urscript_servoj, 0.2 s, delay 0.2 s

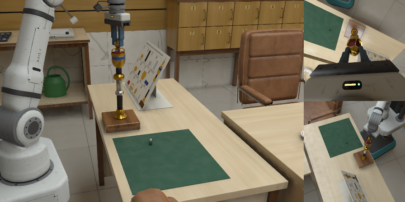R joints -35 18 78 0 84 18, 492 306 373, 0 0 -100, -30 95 0, 31. Torso joints 381. Camera 20 -939 651, 42 83 -37, 89 -45 1
servoj([-0.6166, 0.3136, 1.3633, 0.0003, 1.4701, 0.3141])
rq_move(184)
set_torso([0.381])

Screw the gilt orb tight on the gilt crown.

servoj([-0.6161, 0.3138, 1.3635, -0.0041, 1.4633, 1.2841])
rq_move(209)
